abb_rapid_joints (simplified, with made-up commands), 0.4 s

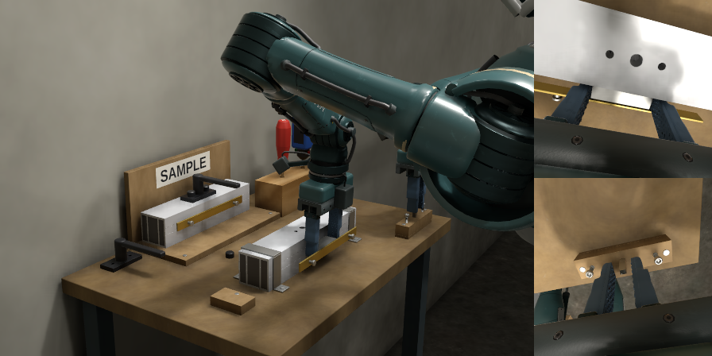R joints 94 69 -104 132 -96 81 -117, 329 -253 53, 0 0 -100, 1 -100 0, 20. L joints 109 8 -122 103 -78 59 87, 395 -2 39, 4 0 -100, 1 -100 0, 65. Torso joints 369. Base. Camera -159 971 497, 54 -79 -29, -82 -57 0
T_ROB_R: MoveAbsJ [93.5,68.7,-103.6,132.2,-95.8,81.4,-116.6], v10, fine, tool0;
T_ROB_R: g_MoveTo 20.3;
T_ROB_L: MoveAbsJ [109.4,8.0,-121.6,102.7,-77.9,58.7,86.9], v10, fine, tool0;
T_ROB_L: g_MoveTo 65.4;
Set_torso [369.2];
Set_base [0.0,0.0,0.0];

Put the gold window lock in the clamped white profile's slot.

T_ROB_L: MoveAbsJ [109.3,8.1,-121.6,102.5,-77.9,58.8,86.6], v10, fine, tool0;
T_ROB_L: g_MoveTo 76.4;
Set_base [-0.1,0.0,0.0];
